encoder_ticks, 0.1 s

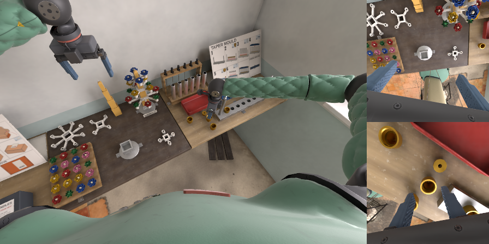R joints 62 51 -95 111 63 -71 -1, 633 -225 85, 0 1 -100, 92 -40 0, 49. L joints 74 60 -68 130 -91 101 -111, 588 252 464, 0 0 -100, 0 -100 0, 110. Torso joints 945. Base. Camera 133 -7 839, 52 -6 -85, -12 -99 0
2755,2628,964,3308,2762,1237,2033,49,2893,2731,1279,3530,1016,3202,781,110,945,0,0,2048

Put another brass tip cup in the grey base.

2743,2620,961,3294,2746,1245,2034,49,2893,2731,1279,3530,1016,3202,781,110,945,0,0,2048
